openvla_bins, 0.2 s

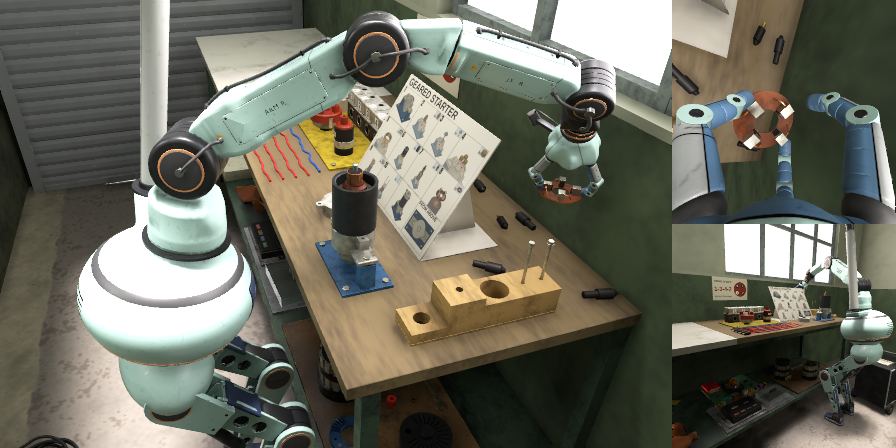R 450 -93 1111, 18 47 86, 96 -26 -6, 72, tips 0 -46 146, 32 19 145, -41 25 147. Base. Camera 1509, 0 -84 -55

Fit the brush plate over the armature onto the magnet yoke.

104 101 105 129 114 120 102 128 128 128 128 128 128 128 128 128 128 128 128
